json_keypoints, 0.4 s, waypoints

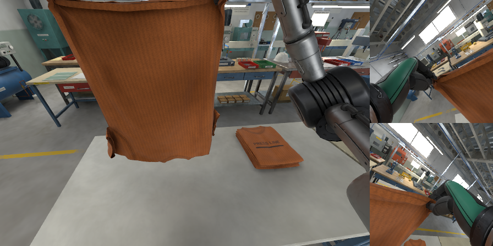R 567 -203 762, 61 -21 -77, 72 -27 64, 0, tips 16 39 124, 22 52 126, 3 48 125, -13 47 121, -27 49 109. L 567 196 763, 64 -1 -77, -77 0 -64, 0, tips 9 -48 121, 23 -50 126, 4 -53 128, -13 -47 122, -28 -49 110. Base. Head -11 36. Camera 87 -17 713, 79 -16 -59, -20 -98 0
{"right": {"points": [494.5, -177.7, 854.0, 560.0, -199.9, 755.4, 574.4, -205.3, 768.2], "thumb": [15.7, 39.0, 124.1], "index": [21.8, 51.8, 126.1], "middle": [3.2, 48.0, 125.3], "ring": [-12.7, 46.8, 121.2], "little": [-27.3, 49.1, 109.2]}, "left": {"points": [490.0, 196.6, 854.6, 559.6, 195.8, 756.3, 574.9, 195.8, 769.2], "thumb": [8.6, -48.4, 121.4], "index": [22.6, -49.7, 125.5], "middle": [3.9, -52.7, 127.9], "ring": [-12.8, -46.6, 121.9], "little": [-28.0, -49.3, 109.6]}, "base": [0.0, 0.0, 0.000], "head": [-0.199, 0.630]}

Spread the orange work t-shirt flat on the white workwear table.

{"right": {"points": [494.5, -177.8, 854.4, 559.8, -200.0, 755.7, 574.3, -205.3, 768.4], "thumb": [21.8, 81.8, 97.1], "index": [17.9, 23.6, 111.1], "middle": [5.6, 35.1, 117.6], "ring": [-12.7, 47.2, 121.6], "little": [-27.3, 49.9, 109.2]}, "left": {"points": [489.8, 196.7, 854.8, 559.3, 195.9, 756.4, 574.9, 195.9, 769.5], "thumb": [21.2, -83.9, 97.7], "index": [17.0, -23.1, 110.6], "middle": [5.2, -34.1, 117.4]}, "base": [-2.2, -6.6, 0.006]}
